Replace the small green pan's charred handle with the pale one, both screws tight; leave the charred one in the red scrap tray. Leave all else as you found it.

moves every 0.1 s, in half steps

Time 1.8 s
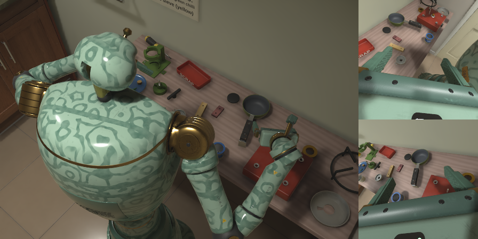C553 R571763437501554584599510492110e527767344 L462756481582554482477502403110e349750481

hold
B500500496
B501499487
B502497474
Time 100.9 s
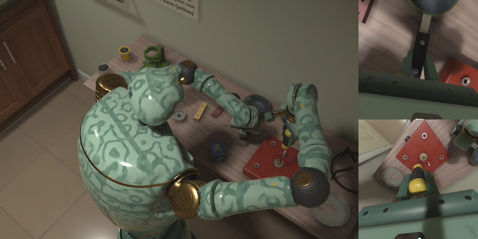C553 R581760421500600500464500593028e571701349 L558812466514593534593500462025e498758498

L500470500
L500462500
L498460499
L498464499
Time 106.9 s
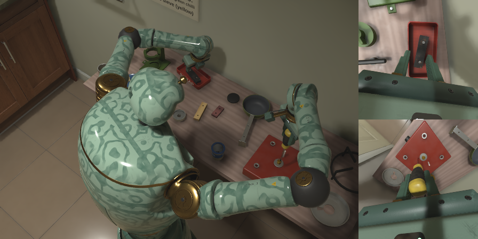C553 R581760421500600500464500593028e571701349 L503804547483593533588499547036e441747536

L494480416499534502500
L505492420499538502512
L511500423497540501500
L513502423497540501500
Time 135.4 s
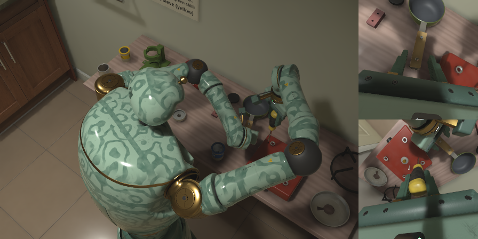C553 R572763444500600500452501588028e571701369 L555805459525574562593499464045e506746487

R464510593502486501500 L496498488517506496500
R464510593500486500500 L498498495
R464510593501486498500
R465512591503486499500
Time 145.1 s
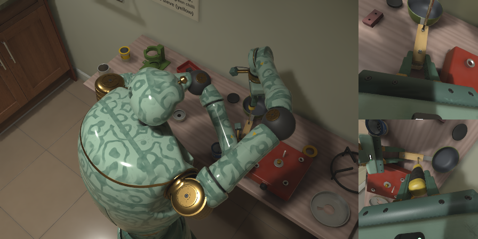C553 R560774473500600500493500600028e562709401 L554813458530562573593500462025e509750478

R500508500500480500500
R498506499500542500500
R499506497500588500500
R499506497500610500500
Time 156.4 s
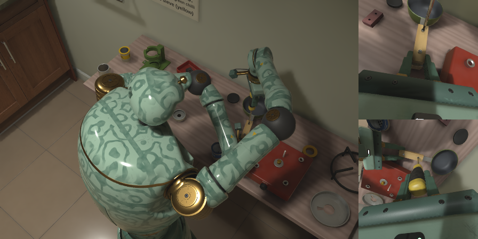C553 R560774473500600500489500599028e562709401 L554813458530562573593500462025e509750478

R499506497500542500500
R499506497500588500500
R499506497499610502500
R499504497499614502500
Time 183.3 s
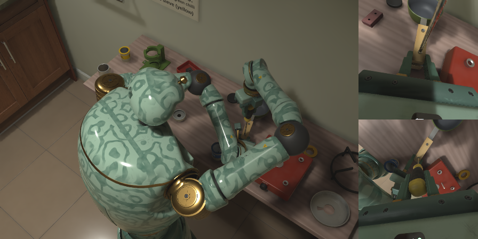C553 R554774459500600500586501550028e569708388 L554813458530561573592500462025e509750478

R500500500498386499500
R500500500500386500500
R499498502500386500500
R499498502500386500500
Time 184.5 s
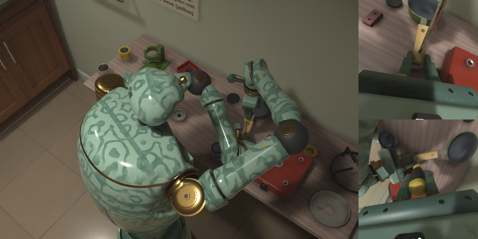C553 R555774459500600500541500591028e568708389 L554813458530561573592500462025e509750478

R497504497500616500500
R499504497499616502500
R499504497499618502500
R496504499499616502500
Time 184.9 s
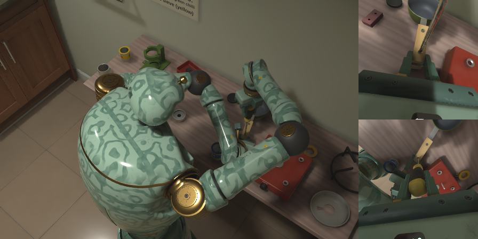C553 R554774459500600500595500531028e569709388 L554813458530561573592500462025e509750478

R496504499500616500500
R496504499499616502500
R498504499501616503500e502504501
R498504499501616503500
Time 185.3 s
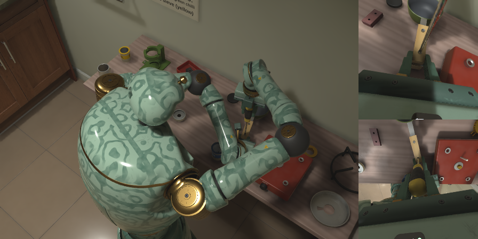C553 R554774459500600500587500451028e569710388 L554813458530561573592500462025e509750478

R497504501501614503500
R497504501499616502500
R497504501501616503500
R498504499501616503500
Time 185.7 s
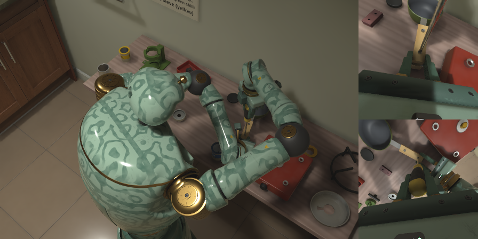C553 R554774459500600500524500403028e570711389 L554813458530561573592500462025e509750478

R500504500501616503500
R499504502501616503500
R499504502499616502500
R499504502500616500500
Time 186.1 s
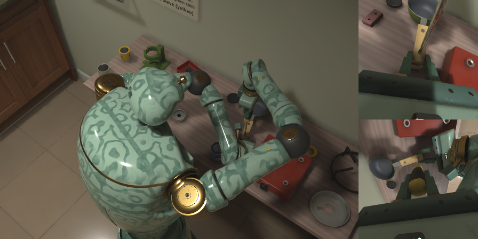C553 R554774459500600500445500417028e570713389 L554813458530561573592500462025e509750478

R500504500502616501500
R501504498502616501500
R502504501501610503500
R502504501499570502500
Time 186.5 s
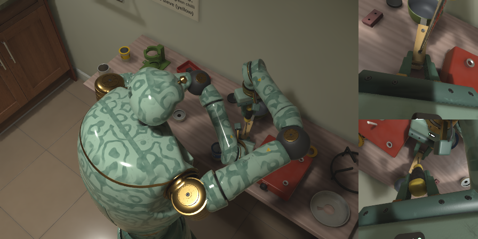C553 R554775460500600500402500483028e571715389 L554813458530561573592500462025e509750478

R500504500500528500500
hold
hold
R500498500
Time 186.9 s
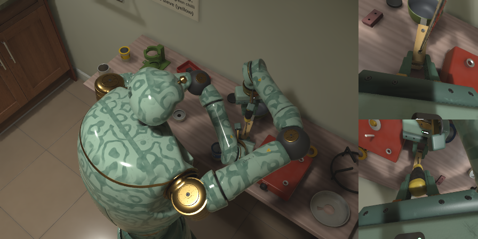C553 R554775460500600500400500494028e571716389 L554813458530561573592500462025e509750478

R500494500500494500500
R498494499500456500500
R498496499501414498500
R498498499501390498500
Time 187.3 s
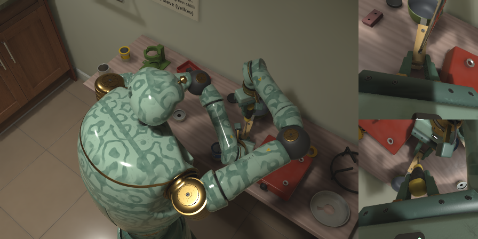C553 R554774460500600501411501455028e571715389 L554813458530561573592500462025e509750478

R498498499498386499500
R498498499498386499500
R498498499499386497500
R499498497501386498500
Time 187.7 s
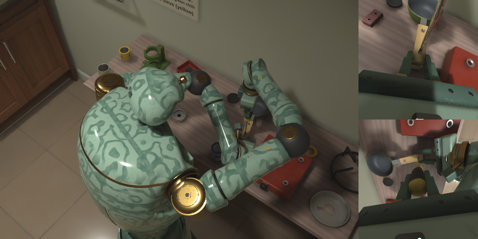C553 R554774459500600500473500404028e570712389 L554813458530561573592500462025e509750478

R499498497500386500500
R499498497498388499500
R499498497498388499500
R500498500500386500500
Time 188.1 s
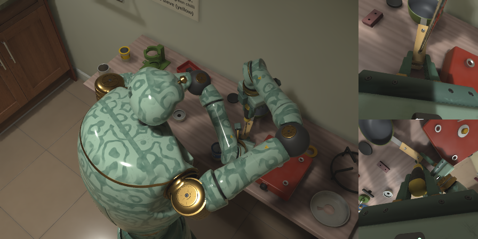C553 R554774459500600500552500415028e570711388 L554813458530561573592500462025e509750478

R500498500500386500500
R501500498501386498500
R501500498501386498500
R501498498498386499500
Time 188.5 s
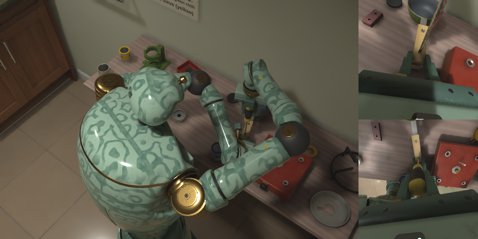C553 R554774459500600500598500481028e569709388 L554813458530561573592500462025e509750478

R500498500498386499500
R500498500500388500500
R500498500500388500500
R500498500500386500500
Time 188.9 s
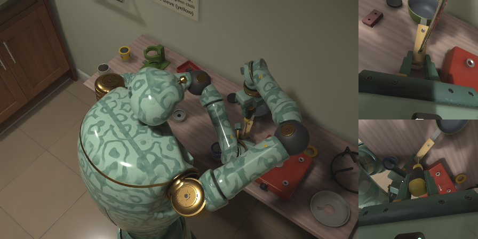C553 R554774459499600500581501559028e569708388 L554813458530561573592500462025e509750478

R499500502498386499500
R499500502499386497500
R500498500501386498500
R500498500500386500500
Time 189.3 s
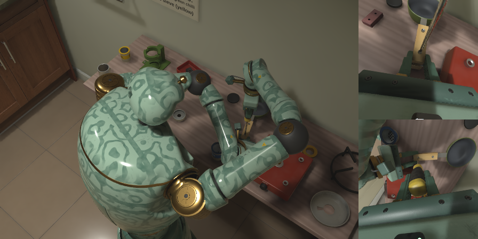C553 R554774459500600500512500599028e568707389 L554813458530561573592500462025e509750478

R500498500498394499500
R499504502498432499500
R497508501500482500500
R498508499500542500500
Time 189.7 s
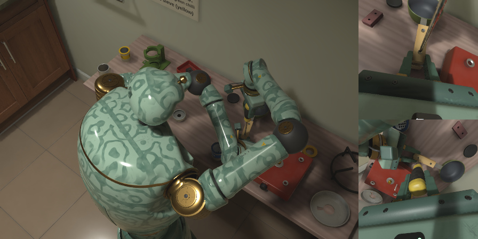C553 R554774459500600500477500597028e568707389 L554813458530561573592500462025e509750478

R499506497500588500500
R499506497499610502500
R499504497499614502500
R499504497500616500500
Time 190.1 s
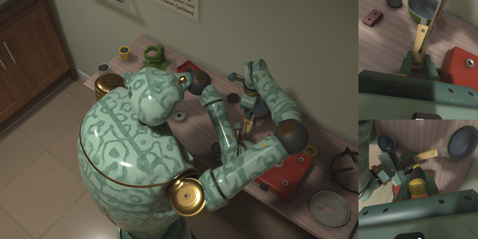C553 R554775459500600500551500586028e568708389 L554813458530561573592500462025e509750478

R499504497500616500500
R499504497499616502500
R499504497499616502500
R497504497500614500500
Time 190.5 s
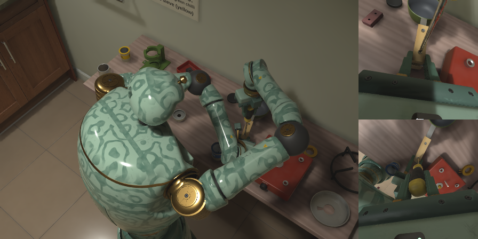C553 R554775459500600500598500521028e569709389 L554813458530561573592500462025e509750478

R496504499500614500500
R498504499499616502500
R498504499501616503500
R498504499501616503500
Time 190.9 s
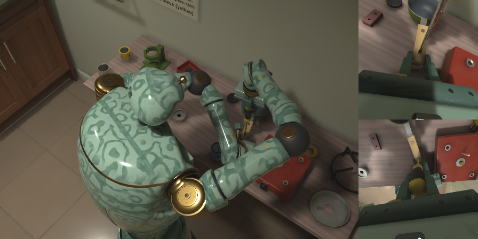C553 R554775459500600500582500442028e570711388 L554813458530561573592500462025e509750478

R498504499501616503500
R497504501499614502500
R497504501499616502500e500506504
R497504501502616501500
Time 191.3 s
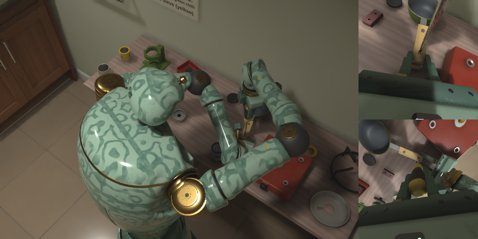C553 R554775459500600500513500401028e570712389 L554813458530561573592500462025e509750478

R500504500502616501500
R500504500501616503500
R502504501501616503500
R500504500502616501500
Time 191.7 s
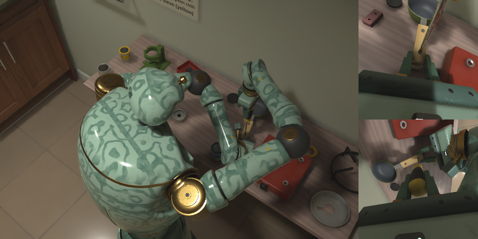C553 R554775459500600500436500423028e571713389 L554813458530561573592500462025e509750478

R500504500502616501500
R502504501502616501500
R502504501499608502500
R502504501500570500500
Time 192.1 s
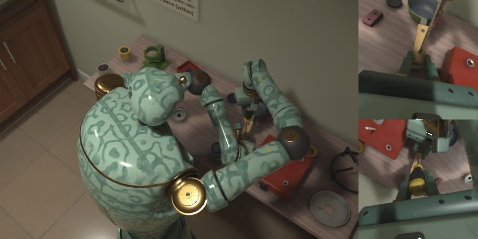C553 R554775460500600500401500489028e571716389 L554813458530561573592500462025e509750478

R500504500500528500500
hold
hold
R500498500
R500494500500494500500
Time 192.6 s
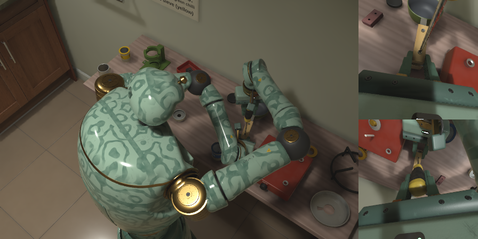C553 R554775460500600500400500494028e571716389 L554813458530561573592500462025e509750478

R498494499500456500500
R498496499501414498500
R498498499501390498500
R498498499499386497500
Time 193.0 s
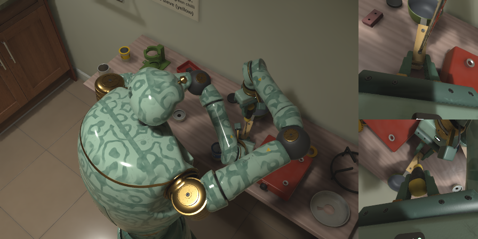C553 R554774460500600501416501445028e571715389 L554813458530561573592500462025e509750478

R499498497498386499500
R498498499498386499500
R499498497500388500500
R499498497500388500500
